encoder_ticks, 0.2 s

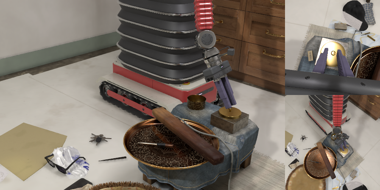R joints 32 100 58 99 18 47, 643 -295 318, 51 4 -86, 8 -100 0, 28. Camera 1366 -1481 981, -65 63 -42, 69 72 0
2416,3184,2709,3179,2255,2585,28

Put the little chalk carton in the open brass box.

2401,3136,2778,3146,2243,2592,25
